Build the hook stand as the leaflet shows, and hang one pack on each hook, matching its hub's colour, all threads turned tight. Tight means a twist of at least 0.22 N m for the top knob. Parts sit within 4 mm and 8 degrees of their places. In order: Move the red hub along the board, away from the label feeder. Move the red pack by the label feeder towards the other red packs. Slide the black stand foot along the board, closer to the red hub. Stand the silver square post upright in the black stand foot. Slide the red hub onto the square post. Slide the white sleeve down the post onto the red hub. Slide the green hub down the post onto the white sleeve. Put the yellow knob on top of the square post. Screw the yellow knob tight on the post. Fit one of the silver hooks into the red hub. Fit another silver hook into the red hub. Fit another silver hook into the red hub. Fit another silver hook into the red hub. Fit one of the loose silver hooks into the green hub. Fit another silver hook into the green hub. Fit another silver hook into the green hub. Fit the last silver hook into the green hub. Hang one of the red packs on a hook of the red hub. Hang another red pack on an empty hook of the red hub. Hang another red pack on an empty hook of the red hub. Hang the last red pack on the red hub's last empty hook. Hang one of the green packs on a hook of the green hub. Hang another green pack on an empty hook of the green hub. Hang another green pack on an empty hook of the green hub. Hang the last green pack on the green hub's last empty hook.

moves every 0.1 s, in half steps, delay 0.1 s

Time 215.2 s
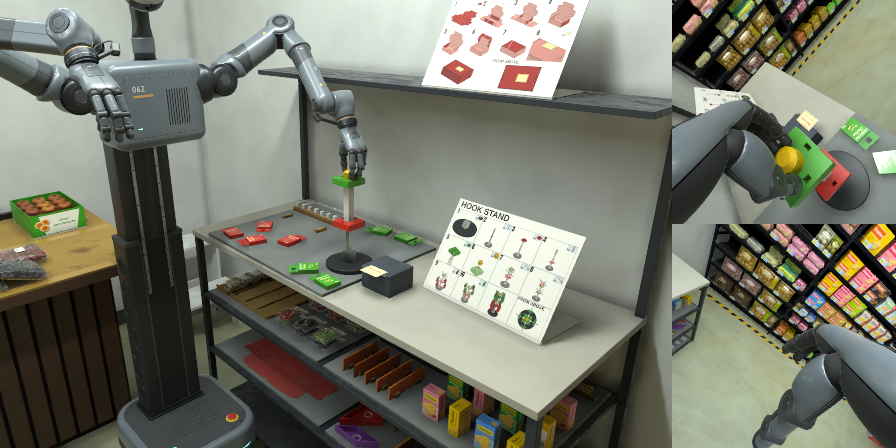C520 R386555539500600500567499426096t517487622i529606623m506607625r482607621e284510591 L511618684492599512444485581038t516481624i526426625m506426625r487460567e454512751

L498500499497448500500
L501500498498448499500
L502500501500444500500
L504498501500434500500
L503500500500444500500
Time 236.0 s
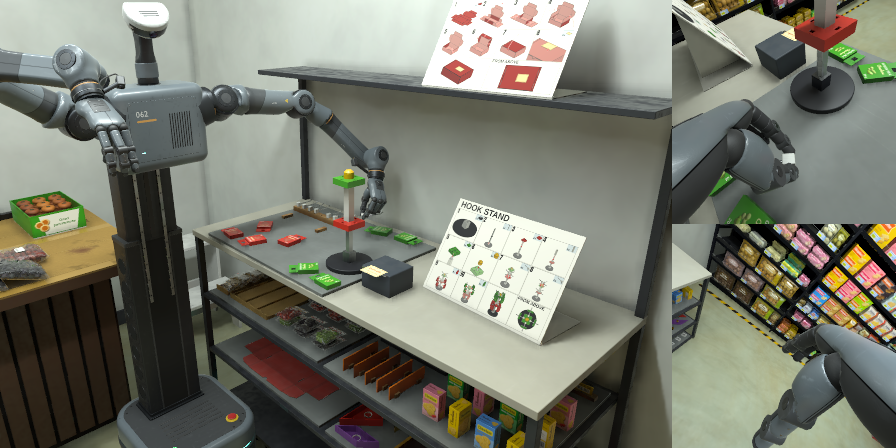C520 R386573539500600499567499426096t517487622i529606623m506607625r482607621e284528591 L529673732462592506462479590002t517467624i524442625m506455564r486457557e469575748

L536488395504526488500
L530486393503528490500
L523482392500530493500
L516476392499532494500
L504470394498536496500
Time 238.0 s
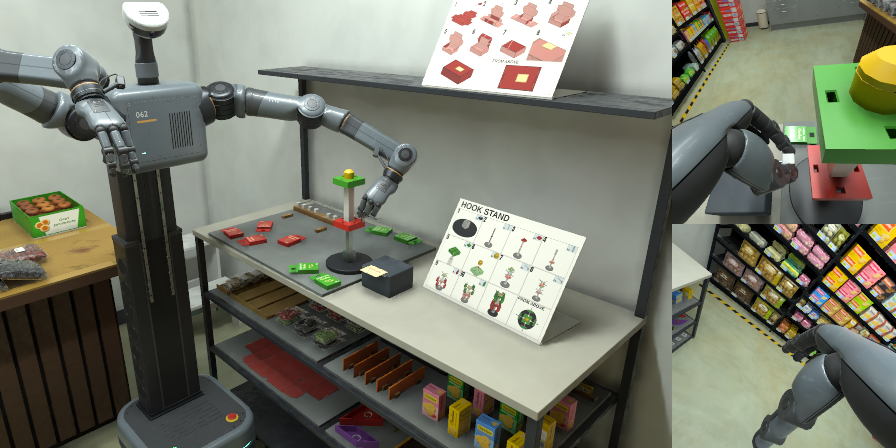C520 R386573538500600500567499426096t517487622i529606623m506607625r482607621e284528591 L523649671468589533547484587002t517468623i524443625m506455564r486457557e480575710

L500500500
hold
hold
L486502512500504500500
L474504525497506500500
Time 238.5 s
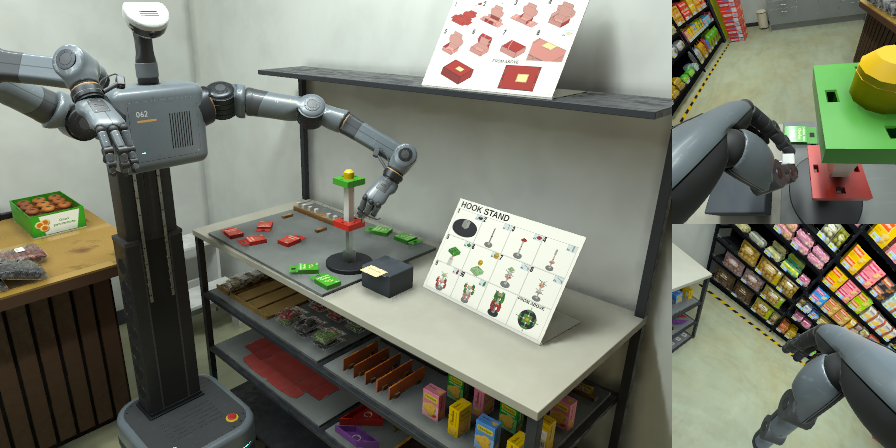C520 R386573538500600500567499426096t517487622i529606623m506607625r482607621e284528591 L522650672468589534548484586002t517468623i524443625m506455564r486457557e480574712

L470504530494506501500
L474504528497506500500
L485504516
L495504504
L500506497
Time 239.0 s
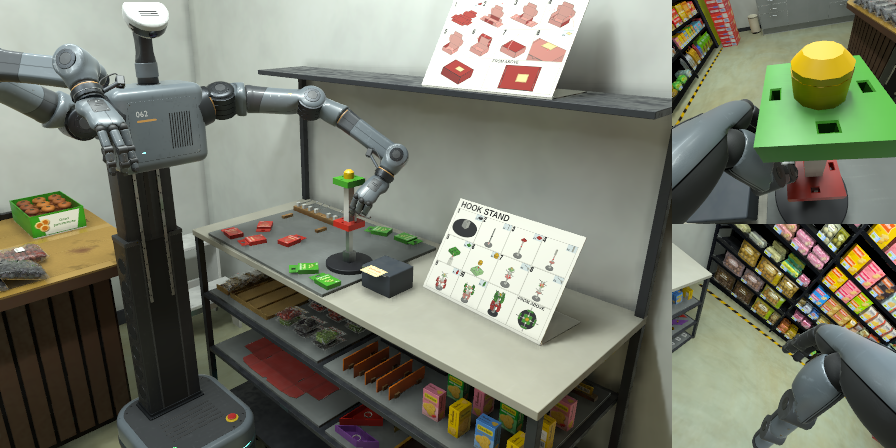C520 R386573539500600499567499426096t517487622i529606623m506607625r482607621e284528591 L517651678470589533552486584002t517468623i524443625m506455564r486457557e480570720

L500506497
L500506500
L500506503
L499506502
L500506500
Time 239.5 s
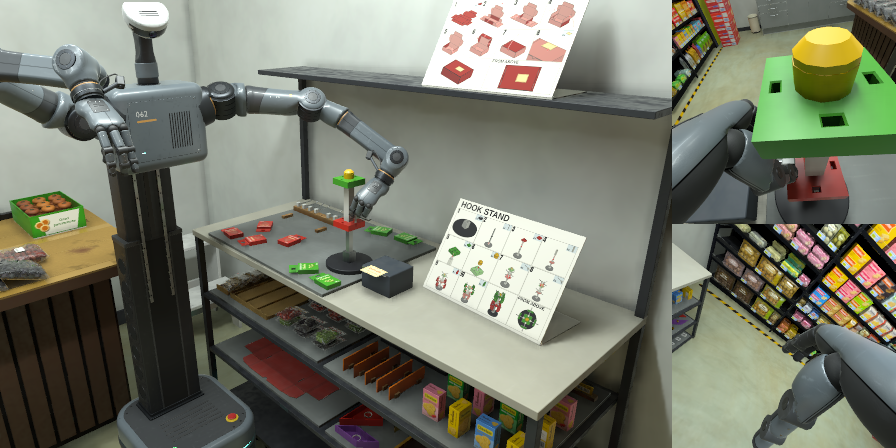C520 R386573539500600500567499426096t517487622i529606623m506607625r482607621e284528591 L517653677470589533552486584002t517468623i524443625m506455564r486457557e480571719

hold
hold
hold
hold
hold
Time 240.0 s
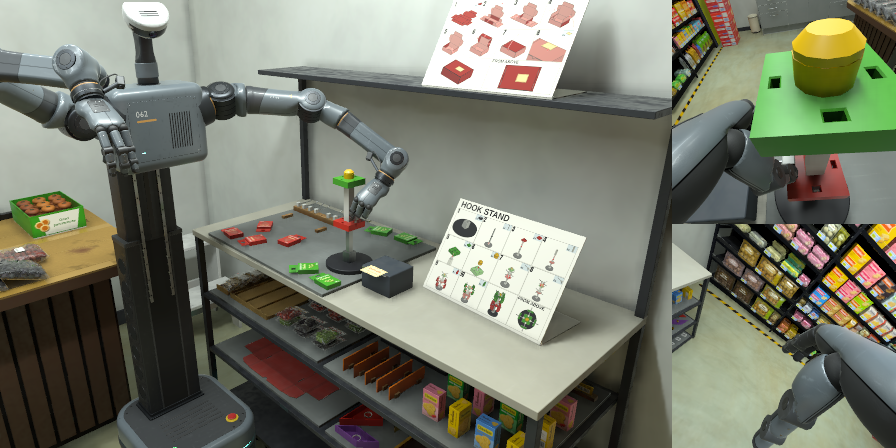C520 R386573538500600500567499426096t517487622i529606623m506607625r482607621e284528591 L517653677470589533552486584002t517468623i524443625m506455564r486457557e480571719

hold
hold
hold
hold
L502510504500496500500t501497500i499504499
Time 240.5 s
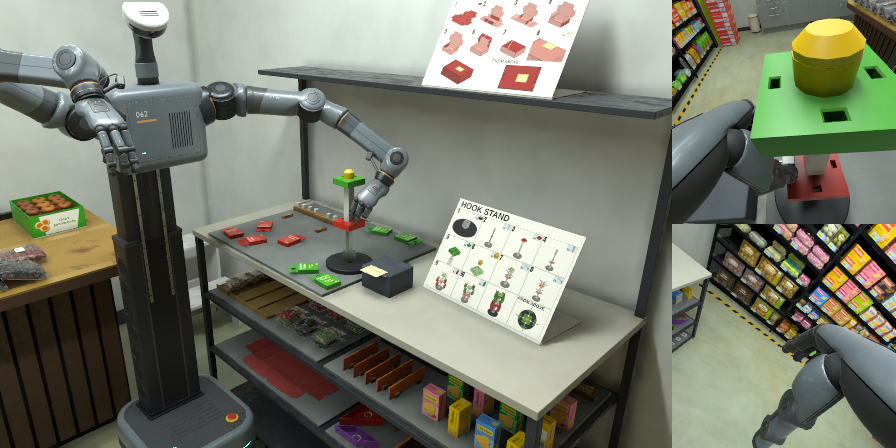C520 R386573538500600500567499426096t517487622i529606623m506607625r482607621e284528591 L517653677470589533552486584002t517468623i524443625m506455564r486457557e480571719

L504520505500490500500t499500500i500501500e500504497
L502516504t500501500i500499500e498502499
L500508500t500501500i500498500
Lt501502500i500498500
L501498498t500503500i500497500
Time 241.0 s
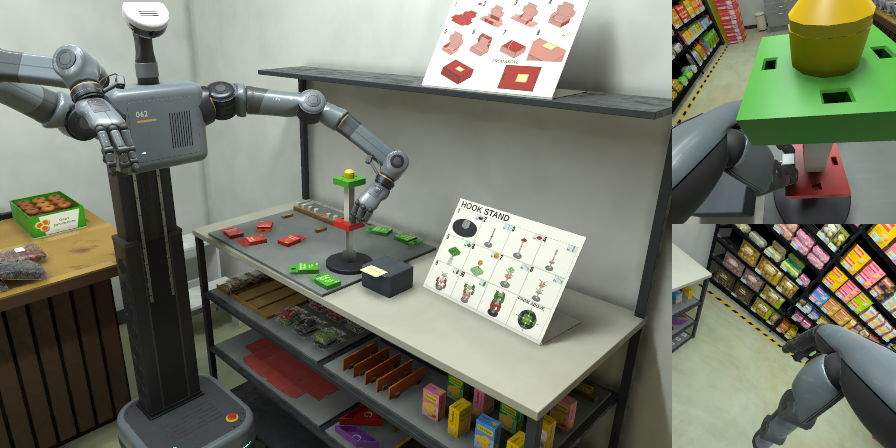C520 R386573538500600500567499426096t517487622i529606623m506607625r482607621e284528591 L517656678468589532548486587005t516469624i525441625m506455564r486457557e480572718

L506484495t500508500i501489500m500501504r500501503
L512470487t500511500i501486499m500501507r500501505
L522470477t500508500i501489500m500501507r500501505
L529478471i500495500m500500506r500501505
L531482468499498502500m500500504r500501504
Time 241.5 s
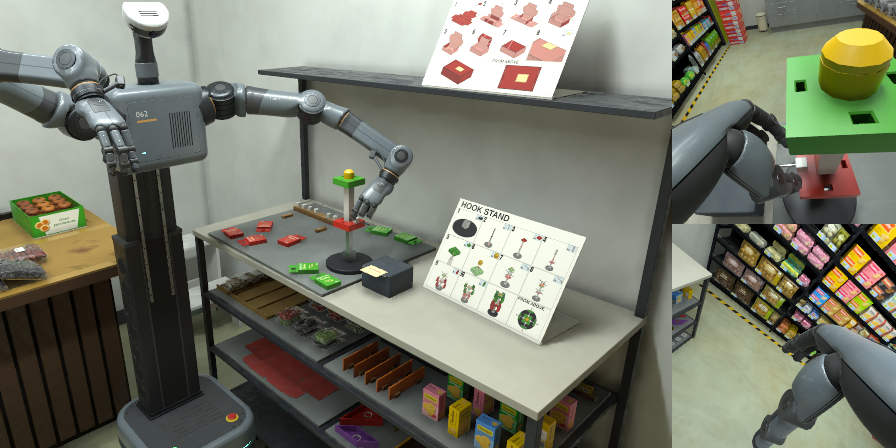C520 R386573539500600499567499426096t517487622i529606623m506607625r482607621e284528591 L522650673468589532548486587022t516480624i526427625m506456572r487458563e480574713

L533480475498498499500m500500503r500501504
L532478514499496492500
L530478560499492484500
L525490593499486484500
L518510606498478486500
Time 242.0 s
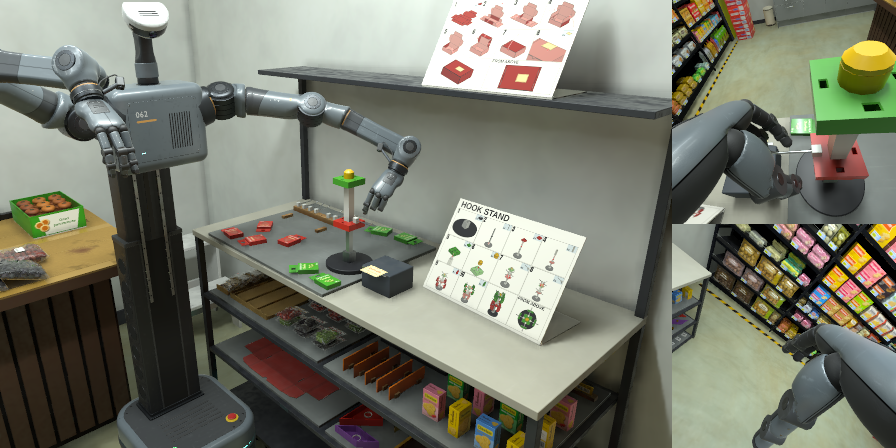C520 R386573538500600500567499426096t517487622i529606623m506607625r482607621e284528591 L530646681474592529541483590022t516480624i526427625m506456575r487459567e480571717

L517530608496470492500
L519540602492462497500
L516548596492454501500
L512552598492450504500
L502554601491448506500
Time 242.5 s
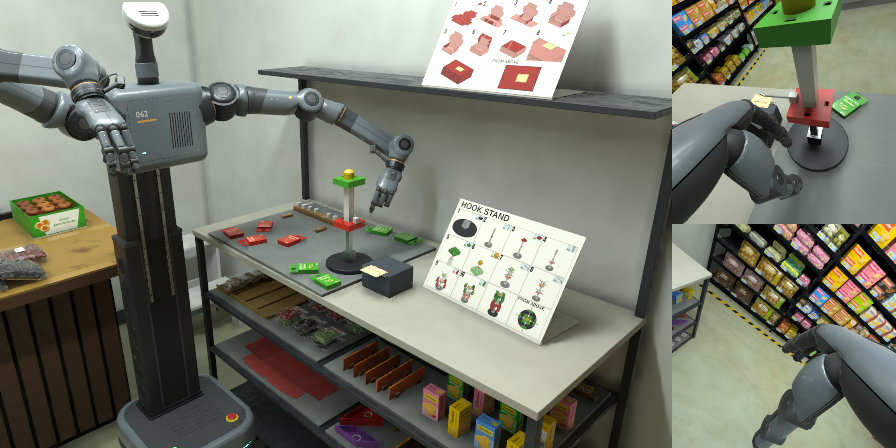C520 R386573538500600500567499426096t517487622i529606623m506607625r482607621e284528591 L534657708468594513504488599022t516480624i526427625m506456575r487459567e475575734

L494552602490446507500
L484546602492446507500e474512555
L475544601494450508500e471502553
L468538601495454506500e473494550
L462534599497456508500e471490546
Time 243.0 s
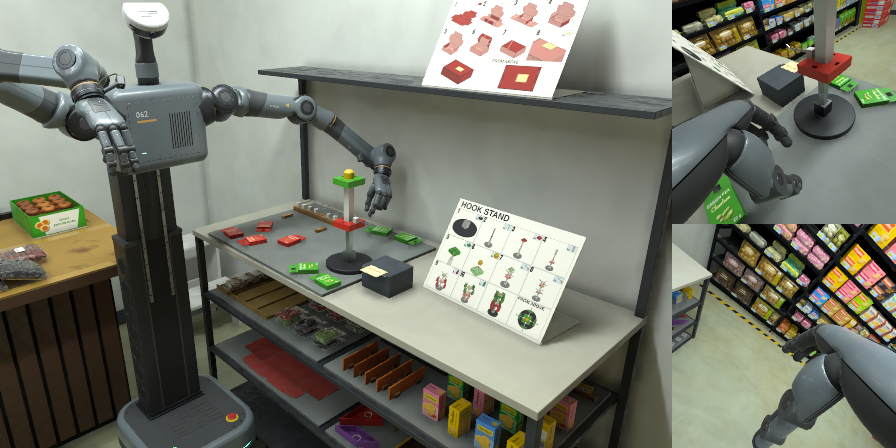C520 R386573539500600500567499426096t517487622i529606623m506607625r482607621e284528591 L529669735461591488459494591022t516480624i526427625m506456575r487459567e468579748

L457528598500458507500e471486546
L453528597500460507500
L448522596500462507500
L445520594502464507500
L443520590504466508500
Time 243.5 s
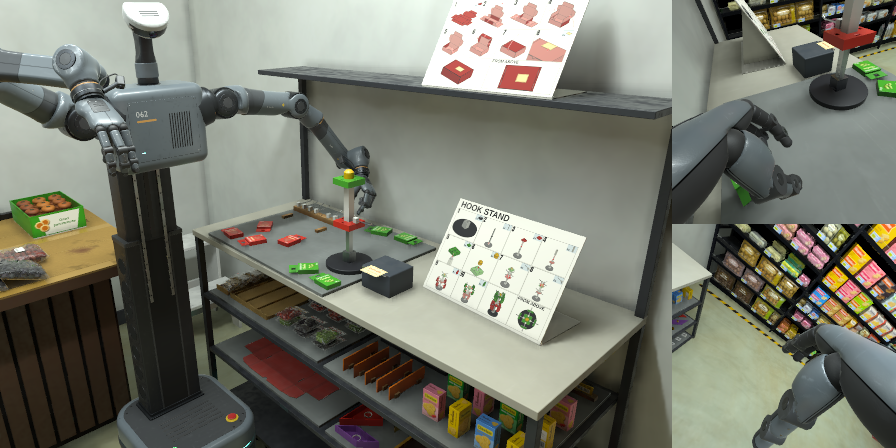C520 R386573539501600500567499426096t517487622i529606623m506607625r482607621e284528591 L515675761462589473429491569022t516480624i526427625m506456575r487459567e461576759

L445522584507466508500
L455522564508470506500
L470520540506476505500
L484512518503488502500
hold
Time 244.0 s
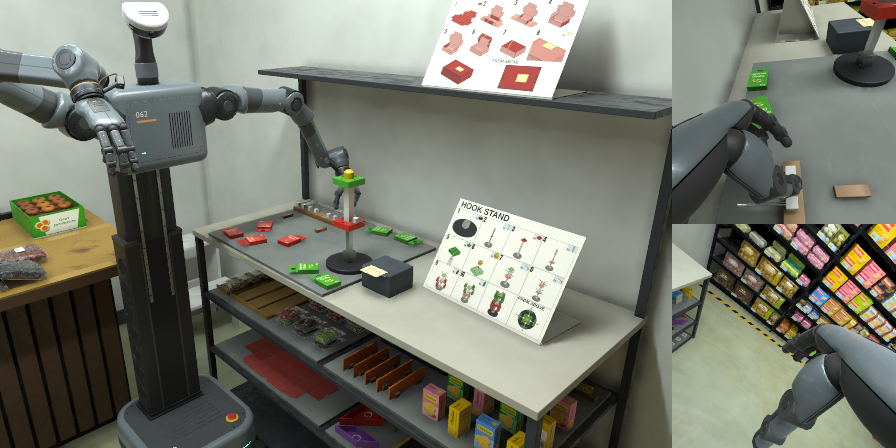C520 R385573539501600500567499426096t517487622i529606623m506607625r482607621e284528591 L505680775465588468415484550022t516480624i526427625m506456575r487459567e457574763

hold
hold
hold
hold
L503514500t500495500i499506500
L503530500
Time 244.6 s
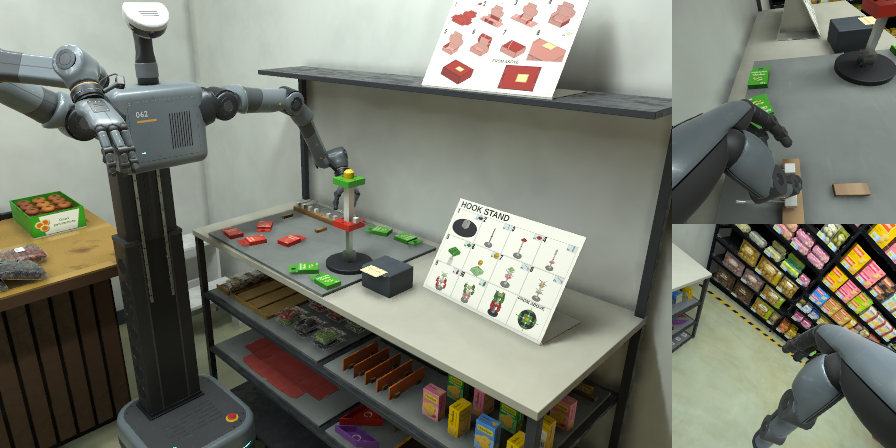C520 R386573539501600500567499426096t517487622i529606623m506607625r482607621e284528591 L505680775465588469415484550022t516480624i526427625m506456575r487459567e457575763

L501538498t500495500i499506500
L500536500t500496500i499506500
L500532500t500496500i499506500
L500526500t500496500i499506500
L500514500t500496500i499506500
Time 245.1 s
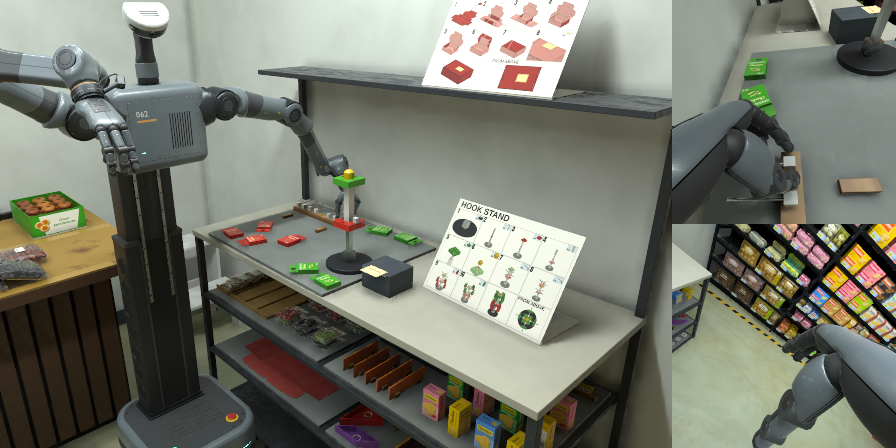C520 R386573539500600500567499426096t517487622i529606623m506607625r482607621e284528591 L506690775465588469415484550010t516473624i525437625m506456575r487459567e455586762

L500504500502500501500t500495500i499506500
Lt500495500i499507500
Lt500495500i500502499
Lt501497499i500506498
Lt501491497i499511495m500500498r500500498
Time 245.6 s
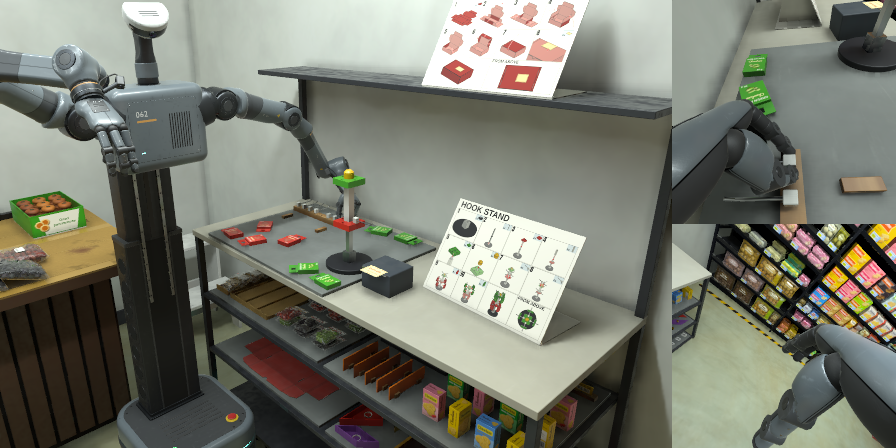C520 R386573538500600500567499426096t517487622i529606623m506607625r482607621e284528591 L506691775464588469415483550003t516469624i524442626m506456575r487459567e455587762

L499498502t502487496i499516494m500500497r500500497
L500484500t501492497i499511496
L498468499497500500500t501494498i499508497m500500497r500500497
L497462490493498502500t502492498i499510497m500500497r500500497
L495468476488494503500t502493498i499508497m500500497
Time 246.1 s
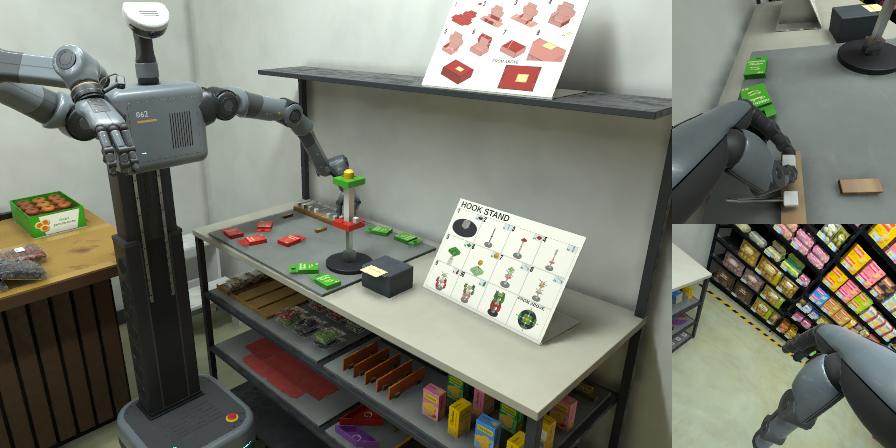C520 R386573538500600500567499426096t517487622i529606623m506607625r482607621e284528591 L506687775464588468415484550002t515469623i524444625m506456571r487459563e456581763

L495484446476486502500m500500497r500500497e509480494
L492500420468480503500m500500497
L497502403472478501500m500500497r500499497
L504494401481478496500
L510478403490480490500t503492499m500499498
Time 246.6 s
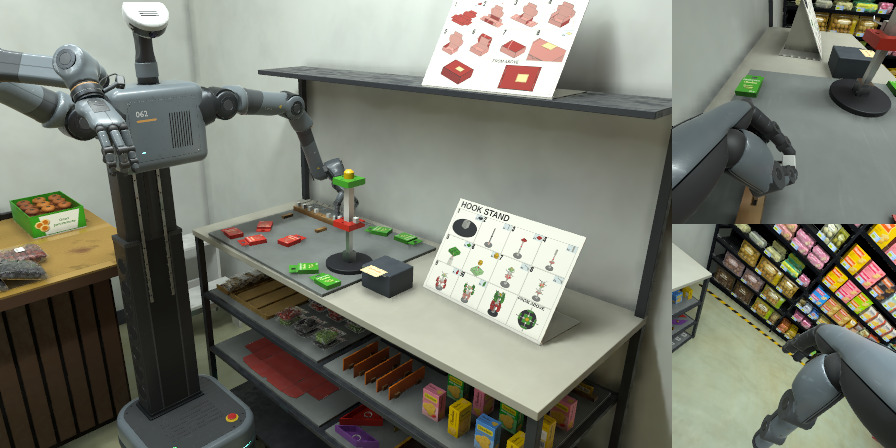C520 R386573539500600499567499426096t517487622i529606623m506607625r482607621e284527591 L505683756470578445408492539002t515469623i524444625m506456566r487459559e458574762

L513464405500482487500
L520450410509486484500t503492498r500499499
L523440412516490485500t502490497i499510496m500500499
L526434417521494486500t502488497i499511496r500499499
L528430421525496486500t502487496i499513495m500500499
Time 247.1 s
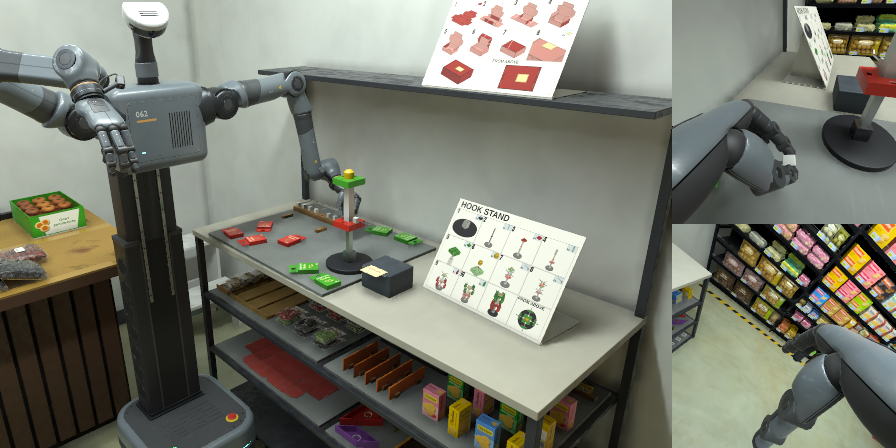C520 R386573539500600499567499426096t517487622i529606623m506607625r482607621e284527591 L511672731489584446404504526002t516468623i524444625m506455564r486457557e459551759

L532430427526500489500t503486496i499514494
L534430431526504492500t504485495i499516493
L534440438521508498500
L532450444516510505500
L530460450511510508500t504486496i499515494
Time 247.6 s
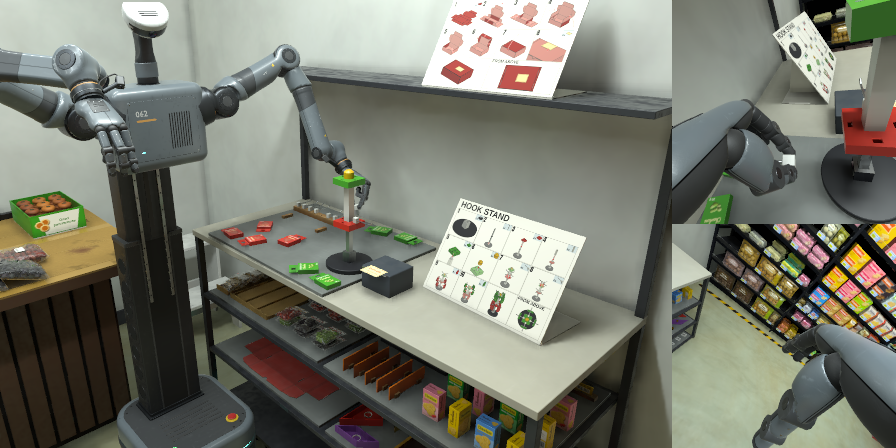C520 R385573538500600500567499426096t517487622i529606623m506607625r482607621e284527591 L520654713493594466405504530001t516468623i524444625m506455564r486457557e455537756

L521474458504512511500
L514488468500512513500
L513492470496512515500t504487496i499514494r500500499
L511494468495512516500t503492498i499509497m500500499
L511492466495512516500
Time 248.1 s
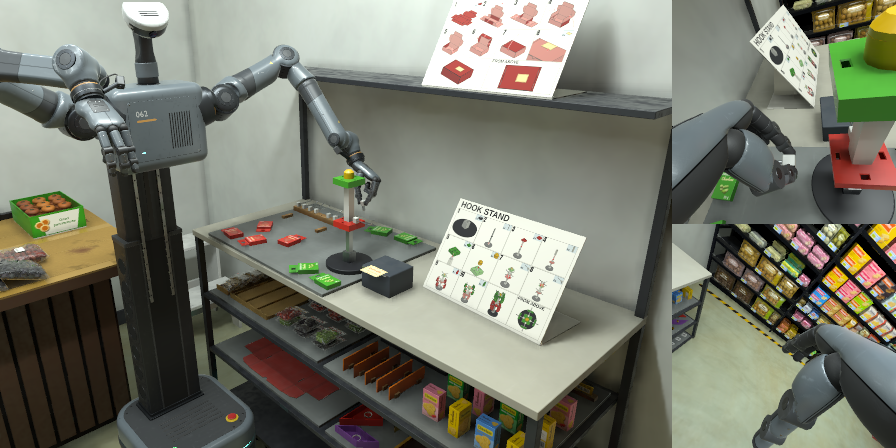C520 R386573539501600500567499426096t517487622i529606623m506607625r482607621e284528591 L524649703479593469408493539002t516468623i524444625m506455564r486457556e457542757

L503498470496510515500t503493498i500507497
L494504468495510514500i499508497m500500501r500500501
L491504478496506509500
hold
hold
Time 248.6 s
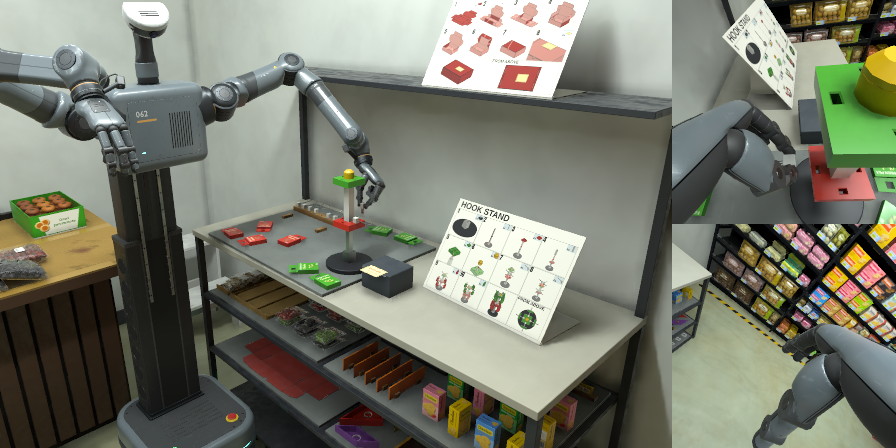C520 R386573538500600500567499426096t517487622i529606623m506607625r482607621e284528591 L524649696466588468413484547003t517468623i524443625m506455564r486457557e460545755

hold
L500500500
hold
hold
L500502500
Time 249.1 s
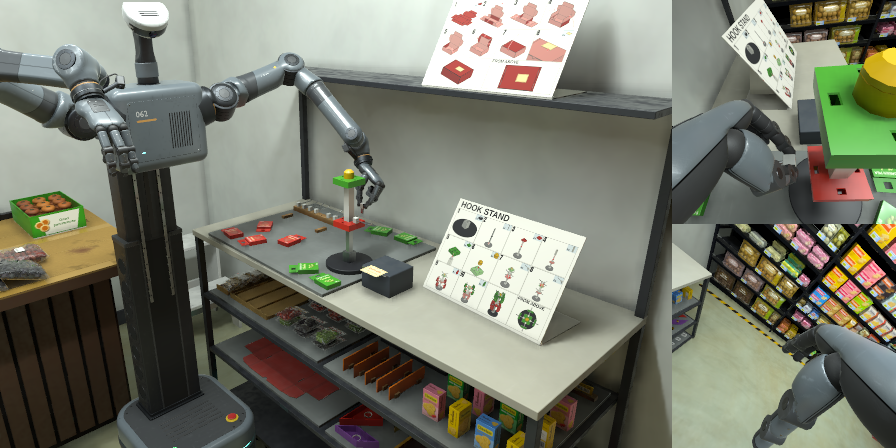C520 R386573538500600500567499426096t517487622i529606623m506607625r482607621e284528591 L524649696466588468413484547003t517468623i524443625m506455564r486457557e460545755

hold
hold
L487502488503500500500
L473504475t501493499
L469504472504502498500
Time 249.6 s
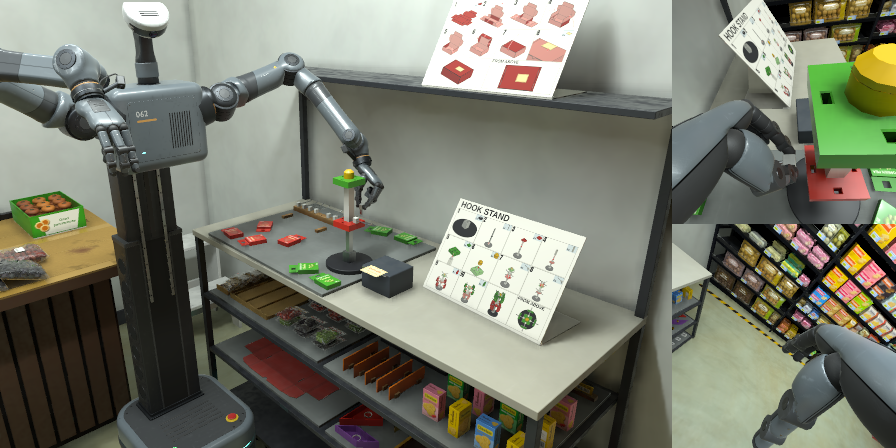C520 R386573539500600500567499426096t517487622i529606623m506607625r482607621e284528591 L522650694466589469413483547003t517468623i524443625m506455564r486457557e460545755

L473504475
L484502485
L495502496
L502504501
L502506501
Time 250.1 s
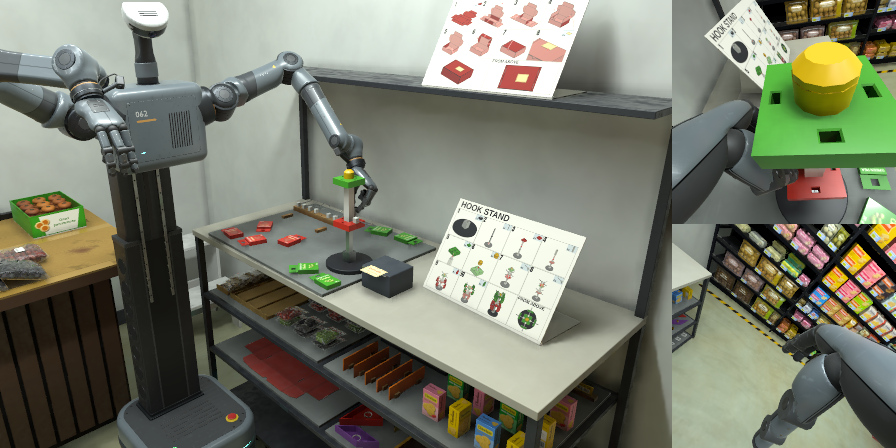C520 R386573538500600500567499426096t517487622i529606623m506607625r482607621e284528591 L517651690467590470413483547003t516468624i524444625m506455564r486457557e460545755

L500506500
L498506499
L498506499
L500506500
hold
